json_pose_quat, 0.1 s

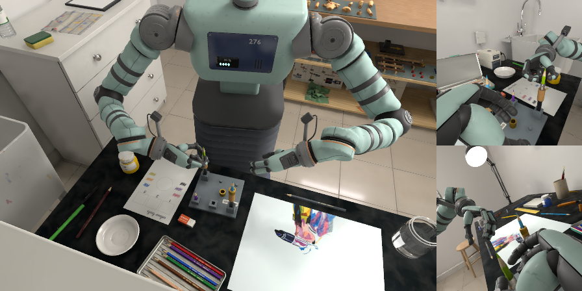R 348 -75 876, -54 76 -36, 82 57 -3, 11, tips 15 22 91, 14 56 92, 5 36 60. L 361 75 884, -49 -51 -71, -72 69 0, 34, tips 13 -16 104, 20 -62 106, 6 -63 105. Base. Camera 815 15 1457, -65 -8 -75, -12 99 0
{"right": {"position": [0.348, -0.075, 0.876], "rotation": [0.507, -0.392, -0.725, -0.251], "gripper": 0.011, "thumb": [0.015, 0.022, 0.091], "index": [0.014, 0.056, 0.092], "middle": [0.005, 0.036, 0.060]}, "left": {"position": [0.361, 0.075, 0.884], "rotation": [0.352, 0.362, -0.850, 0.151], "gripper": 0.034, "thumb": [0.013, -0.016, 0.104], "index": [0.020, -0.062, 0.106], "middle": [0.006, -0.063, 0.105]}, "base": [0.000, 0.000, 0.000]}

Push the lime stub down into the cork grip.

{"right": {"gripper": 0.012, "index": [0.014, 0.057, 0.092], "middle": [0.005, 0.037, 0.061]}, "left": {"index": [0.020, -0.063, 0.106]}}
